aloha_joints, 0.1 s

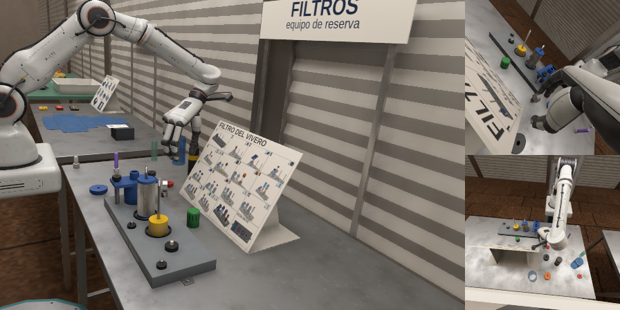R joints 4 39 79 -56 119 117, 575 -112 149, -2 -1 -100, -93 -37 2, 65, tips 22 23 176, 34 110 178, 9 110 178, -14 57 93, -30 55 85. Torso joints 587. Base. Camera 83 -1154 507, 53 79 -29, 84 -53 9
[0.064, 0.682, 1.380, -0.978, 2.080, 2.042, 0.48, 0.022, 0.023, 0.176, 0.034, 0.110, 0.178, 0.009, 0.110, 0.178, -0.014, 0.057, 0.093, -0.030, 0.055, 0.085, 0.587, 0.000, 0.000, 0.000]

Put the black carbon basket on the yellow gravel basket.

[0.048, 0.833, 1.196, -0.936, 2.148, 2.097, 0.48, 0.022, 0.023, 0.176, 0.034, 0.110, 0.178, 0.009, 0.110, 0.178, -0.014, 0.057, 0.093, -0.030, 0.055, 0.084, 0.587, 0.000, 0.000, 0.000]
